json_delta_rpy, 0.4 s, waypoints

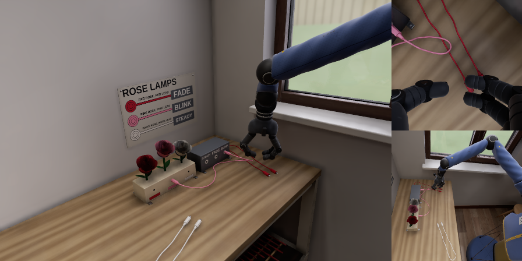R 874 -388 72, 11 0 -99, -56 -82 -6, 23, tips 0 -24 159, 15 22 160, -15 22 160. Base. Camera 126 243 583, 84 -39 -37, -44 -89 -6

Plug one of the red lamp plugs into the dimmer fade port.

{"arm": {"position": {"x": -17.6, "y": -8.3, "z": -29.8}, "rotation": {"roll": 0.8, "pitch": 7.3, "yaw": 31.1}, "thumb": {"thumb_x": 0.0, "thumb_y": -0.7, "thumb_z": -0.2}, "index": {"index_x": 0.0, "index_y": 0.2, "index_z": 0.1}, "middle": {"middle_x": 0.0, "middle_y": -0.1, "middle_z": 0.1}}}
